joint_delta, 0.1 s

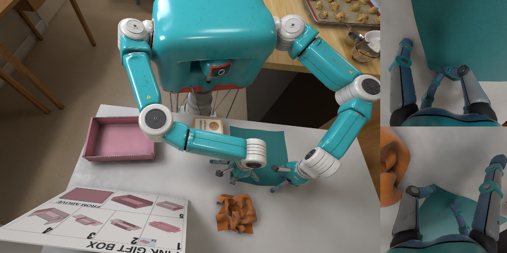R joints 86 10 -73 67 80 -87 -77, 473 48 786, 0 0 -100, -87 50 0, 43, tips 0 -28 124, 95 0 110, 0 28 123, -95 0 110. L joints 72 53 -71 89 -97 82 -97, 517 250 770, 0 1 -100, -85 -53 -1, 0, tips 0 7 121, 76 0 122, 0 -7 121, -76 0 122. Torso joints 341. Base. Camera 619 -178 1488, -46 10 -88, 13 99 5

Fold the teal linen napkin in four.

R499493499486498504493500t500499500i503500497m500500500r499500499 L498499498498498498499500t500496498i500500500m500507496r500500500 B500500500
